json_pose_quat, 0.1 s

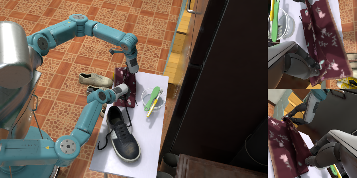R 546 292 670, 23 29 -93, 57 73 37, 0, tips 14 40 125, 22 48 125, 6 49 126. L 525 488 666, -24 54 -81, -62 56 56, 0, tips 14 -39 125, 22 -48 125, 4 -48 126. Camera 698 -523 1807, -8 61 -79, 97 22 6
{"right": {"position": [0.546, 0.292, 0.670], "rotation": [0.061, 0.320, 0.928, 0.179], "gripper": 0.000, "thumb": [0.014, 0.040, 0.125], "index": [0.022, 0.048, 0.125], "middle": [0.006, 0.049, 0.126]}, "left": {"position": [0.525, 0.488, 0.666], "rotation": [0.008, 0.354, -0.882, -0.312], "gripper": 0.000, "thumb": [0.014, -0.039, 0.125], "index": [0.022, -0.048, 0.125], "middle": [0.004, -0.048, 0.126]}}

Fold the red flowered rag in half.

{"right": {"position": [0.537, 0.292, 0.657], "rotation": [0.059, 0.318, 0.930, 0.173], "thumb": [0.018, 0.066, 0.114], "index": [0.019, 0.031, 0.117], "middle": [0.005, 0.039, 0.121]}, "left": {"position": [0.506, 0.490, 0.657], "rotation": [0.001, 0.337, -0.870, -0.359], "thumb": [0.017, -0.066, 0.113], "index": [0.018, -0.032, 0.117], "middle": [0.005, -0.039, 0.120]}}
